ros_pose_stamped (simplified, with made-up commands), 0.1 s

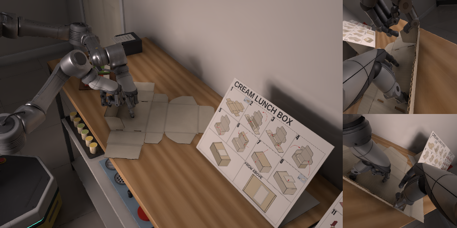R 694 -62 92, 6 0 -100, 100 3 6, 6, tips 17 35 122, 18 67 124, 7 47 80, -11 44 71. L 721 32 17, 1 0 -100, -59 81 0, 63, tips 10 3 134, 16 -105 135, 6 -47 80, -11 -43 71. Base. Camera 1030 -1174 920, -8 79 -60, 99 10 0
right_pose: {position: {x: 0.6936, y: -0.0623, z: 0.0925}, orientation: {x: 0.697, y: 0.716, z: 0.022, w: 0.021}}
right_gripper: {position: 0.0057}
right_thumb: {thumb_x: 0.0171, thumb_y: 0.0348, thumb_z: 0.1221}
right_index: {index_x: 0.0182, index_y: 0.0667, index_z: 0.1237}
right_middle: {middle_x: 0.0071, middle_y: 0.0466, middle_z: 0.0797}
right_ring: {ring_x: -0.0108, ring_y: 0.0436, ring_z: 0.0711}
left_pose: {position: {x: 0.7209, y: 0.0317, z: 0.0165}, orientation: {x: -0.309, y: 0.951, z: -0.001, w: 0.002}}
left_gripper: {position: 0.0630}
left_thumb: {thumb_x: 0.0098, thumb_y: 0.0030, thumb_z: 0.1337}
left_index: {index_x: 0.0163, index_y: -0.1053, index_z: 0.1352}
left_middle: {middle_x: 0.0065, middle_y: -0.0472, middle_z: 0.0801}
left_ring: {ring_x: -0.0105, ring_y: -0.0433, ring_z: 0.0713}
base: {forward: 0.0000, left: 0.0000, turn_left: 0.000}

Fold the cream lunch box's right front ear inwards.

right_pose: {position: {x: 0.6980, y: -0.0617, z: 0.0940}, orientation: {x: 0.662, y: 0.749, z: 0.017, w: 0.016}}
right_gripper: {position: 0.0118}
right_thumb: {thumb_x: 0.0161, thumb_y: 0.0293, thumb_z: 0.1221}
right_index: {index_x: 0.0172, index_y: 0.0722, index_z: 0.1237}
right_middle: {middle_x: 0.0071, middle_y: 0.0466, middle_z: 0.0799}
right_ring: {ring_x: -0.0108, ring_y: 0.0436, ring_z: 0.0712}
left_pose: {position: {x: 0.7238, y: 0.0335, z: 0.0390}, orientation: {x: -0.309, y: 0.951, z: 0.000, w: 0.001}}
left_gripper: {position: 0.0584}
left_thumb: {thumb_x: 0.0109, thumb_y: -0.0010, thumb_z: 0.1345}
left_index: {index_x: 0.0158, index_y: -0.1023, index_z: 0.1362}
left_middle: {middle_x: 0.0065, middle_y: -0.0470, middle_z: 0.0802}
left_ring: {ring_x: -0.0105, ring_y: -0.0433, ring_z: 0.0716}
